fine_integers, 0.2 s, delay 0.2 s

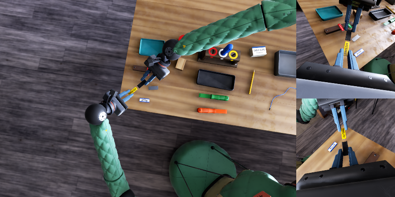R 771 -51 867, 0 75 -66, 100 1 0, 18. L 773 49 862, 0 -77 -63, -100 1 -1, 14. Camera 608 80 1804, 9 -9 -99, -66 -75 1
77149,-5117,86658,-17105,-17274,-7766,1773,77350,4950,86170,16822,-17058,8049,1377

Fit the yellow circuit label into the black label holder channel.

77176,-5118,86700,-17101,-17272,-7766,4,77174,4346,85927,17008,-16843,8000,5
